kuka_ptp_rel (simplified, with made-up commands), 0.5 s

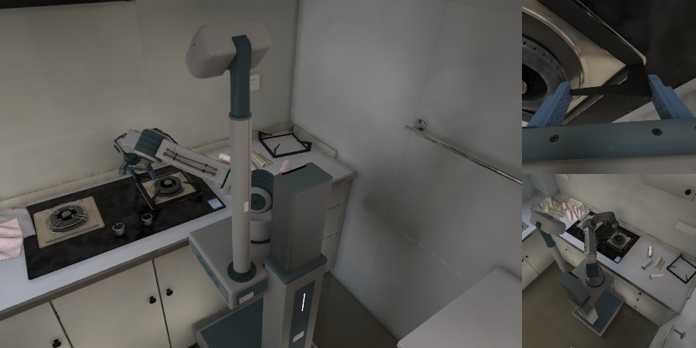R joints -46 69 -45 67 28 53 55, 697 203 46, 18 -28 -94, 72 69 -7, 85. Torso joints 543. Base. Camera -724 539 996, 68 -47 -56, -56 -83 2

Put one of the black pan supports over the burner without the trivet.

PTP_REL {A1 0.03, A2 -0.76, A3 0.57, A4 1.79, A5 0.80, A6 -2.39, A7 -0.69}
GRIP(100.4)
